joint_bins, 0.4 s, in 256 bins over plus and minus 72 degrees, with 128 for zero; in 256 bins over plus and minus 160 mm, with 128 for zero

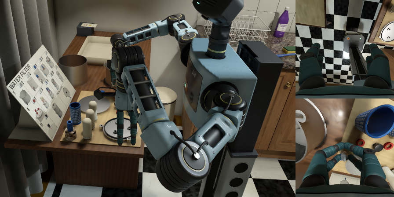R joints 70 94 -86 105 -93 73 90, 376 -484 893, 1 0 -100, -20 98 0, 0, tips 19 -7 128, 19 5 127, -19 15 130, -19 -17 130. L joints 88 55 -59 123 -73 115 -18, 361 197 1127, 0 0 -100, 0 -100 0, 112, tips 19 66 131, 19 -66 131, -19 -66 131, -19 66 131. Torso joints 714. Base. Camera 404 895 1681, -12 -83 -54, -99 10 7

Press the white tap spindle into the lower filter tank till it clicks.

140 150 126 127 135 139 103 0 128 126 129 128 131 130 128 131 130 128 125 130 128 128 128 128 128 128 128 255 128 128 128 128 128 128 128 128 128 128 128 128 129 128 128 128
